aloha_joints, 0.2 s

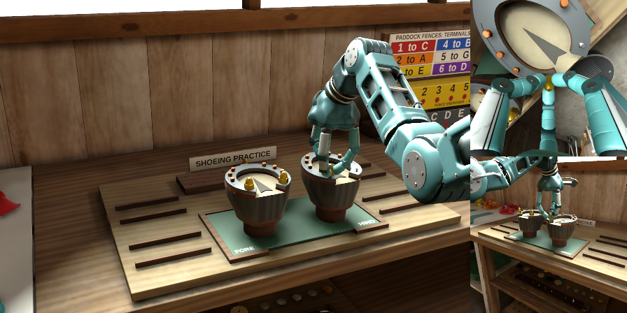R joints 5 43 77 12 -81 164, 651 -22 1031, 0 0 -100, -97 -25 0, 11, tips 0 -13 151, 12 7 151, -12 7 151. Torso joints 754. Base. Camera -138 412 1417, 89 -26 -38, -28 -96 0
[0.080, 0.752, 1.335, 0.215, -1.419, 2.854, 0.07, 0.000, -0.013, 0.151, 0.012, 0.007, 0.151, -0.012, 0.007, 0.151, 0.754, 0.000, 0.000, 0.000]

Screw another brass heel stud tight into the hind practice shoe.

[0.069, 0.751, 1.353, 0.174, -1.428, 2.903, 0.05, 0.000, 0.007, 0.140, -0.014, -0.005, 0.134, 0.015, -0.004, 0.133, 0.754, 0.000, 0.000, 0.000]
